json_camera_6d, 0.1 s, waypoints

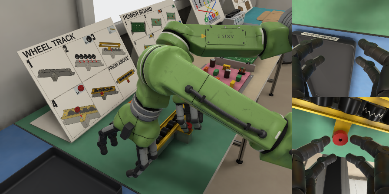R 137 76 749, 25 86 45, 28 -51 81, 33, tips 18 -24 147, 18 24 147, -18 17 145, -18 -15 145. L -53 135 586, -33 72 60, 77 58 -26, 60, tips 18 38 147, 18 -38 147, -18 -38 147, -18 38 147. Base. Camera 528, 0 -85 -52
{"right": {"position": [0.137, 0.076, 0.749], "rotation": [-0.926, 0.082, 0.370, 0.280, -0.509, 0.814], "gripper": 0.033, "thumb": [0.018, -0.024, 0.147], "index": [0.018, 0.024, 0.147], "middle": [-0.018, 0.017, 0.145], "ring": [-0.018, -0.015, 0.145]}, "left": {"position": [-0.053, 0.135, 0.586], "rotation": [0.537, -0.380, 0.753, 0.774, 0.576, -0.261], "gripper": 0.060, "thumb": [0.018, 0.038, 0.147], "index": [0.018, -0.038, 0.147], "middle": [-0.018, -0.038, 0.147], "ring": [-0.018, 0.038, 0.147]}, "base": [0.000, 0.000, 0.000]}

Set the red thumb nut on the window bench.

{"right": {"position": [0.128, 0.082, 0.740], "rotation": [-0.326, -0.256, 0.910, 0.941, -0.182, 0.286], "gripper": 0.033, "thumb": [0.018, -0.025, 0.147], "index": [0.018, 0.025, 0.147], "middle": [-0.018, 0.023, 0.146], "ring": [-0.018, -0.023, 0.146]}, "left": {"position": [-0.053, 0.134, 0.586], "rotation": [0.546, -0.378, 0.747, 0.771, 0.576, -0.272], "gripper": 0.060, "thumb": [0.018, 0.038, 0.146], "index": [0.018, -0.038, 0.147], "middle": [-0.018, -0.038, 0.147], "ring": [-0.018, 0.038, 0.147]}, "base": [-0.001, 0.001, 0.000]}
